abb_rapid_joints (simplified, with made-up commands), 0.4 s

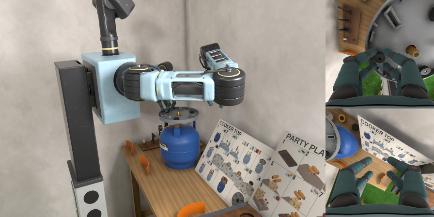R joints 87 47 -76 117 -98 90 -45, 461 -117 1119, 25 12 -96, 42 -91 0, 32, tips 19 -24 131, 19 24 131, -19 24 131, -19 -24 131. L joints 38 62 -43 122 71 -101 153, 397 259 999, 0 0 -100, 24 -97 0, 13, tips 18 15 131, 19 -15 131, -19 -15 131, -19 15 131. Torso joints 788. Base. Camera -208 -1041 1466, 39 87 -31, 90 -42 -5
T_ROB_R: MoveAbsJ [87.0,46.5,-76.3,117.4,-98.0,89.8,-44.7], v10, fine, tool0;
T_ROB_R: g_MoveTo 31.5;
T_ROB_R: Set_thumb [18.6,-24.0,131.3];
T_ROB_R: Set_index [18.6,23.7,131.4];
T_ROB_R: Set_middle [-18.6,24.4,131.4];
T_ROB_R: Set_ring [-18.6,-24.2,130.9];
T_ROB_L: MoveAbsJ [38.2,61.6,-42.9,122.3,70.6,-100.8,153.0], v10, fine, tool0;
T_ROB_L: g_MoveTo 13.1;
T_ROB_L: Set_thumb [18.4,14.8,130.9];
T_ROB_L: Set_index [18.6,-14.5,131.3];
T_ROB_L: Set_middle [-18.6,-14.6,130.9];
T_ROB_L: Set_ring [-18.6,15.0,130.9];
Set_torso [787.7];
Set_base [0.0,0.0,0.0];

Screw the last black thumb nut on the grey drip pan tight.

T_ROB_R: g_MoveTo 31.2;
T_ROB_R: Set_thumb [19.1,-23.4,131.5];
T_ROB_R: Set_index [18.6,23.5,131.4];
T_ROB_R: Set_middle [-18.6,24.3,131.5];
T_ROB_R: Set_ring [-18.6,-24.4,130.6];
T_ROB_L: MoveAbsJ [36.8,61.0,-41.7,122.2,69.8,-101.1,167.1], v20, fine, tool0;
T_ROB_L: g_MoveTo 13.3;
T_ROB_L: Set_thumb [18.4,15.3,131.1];
T_ROB_L: Set_index [18.6,-14.4,131.1];
T_ROB_L: Set_middle [-18.6,-14.7,130.8];
T_ROB_L: Set_ring [-18.6,14.7,130.4];
Set_base [0.0,0.1,0.0];
